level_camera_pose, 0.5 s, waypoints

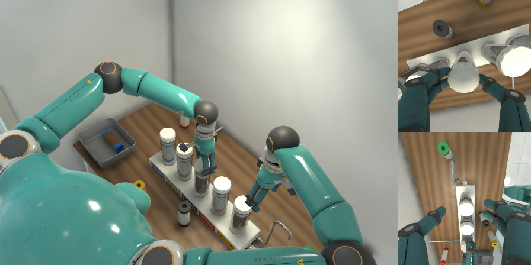R 213 816 518, 0 100 1, -74 1 -67, 69, tips 0 -44 145, 12 43 146, -12 43 146. L 48 915 703, 1 100 -1, -38 1 92, 47, tips 0 31 145, 12 -32 146, -12 -32 146. Base. Camera 1128, 3 73 68, 100 -4 0
R553704380500600501426501433069t500500500i500500500m500500500 L512729426501600499462501592047t500500500i500500500m500500500 B500500500

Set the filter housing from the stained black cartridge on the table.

R553704379500600501426501433070m500501500 L512728426502600500424501565032t500463484i500532489m500533489
